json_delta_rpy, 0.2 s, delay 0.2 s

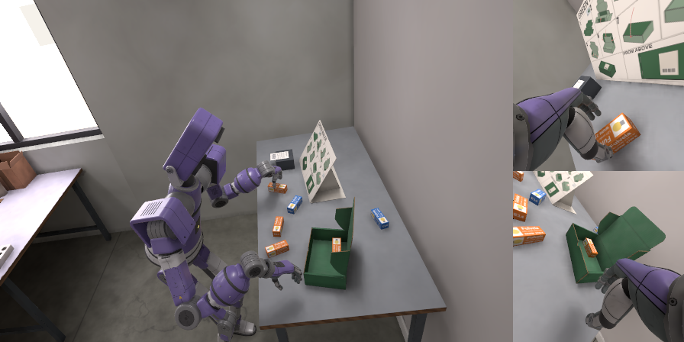R 452 -147 130, 13 -5 -99, 70 72 5, 48, tips 15 15 124, 21 78 125, 4 78 125, -12 80 122. L 256 541 65, -12 13 -98, -17 -98 -11, 61, tips 15 -9 124, 21 -85 126, 4 -85 125, -13 -85 122. Base. Camera 724 -889 1226, -31 76 -58, 95 25 -17

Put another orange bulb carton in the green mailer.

{"left": {"position": {"x": -0.2, "y": -0.2, "z": -9.4}}}
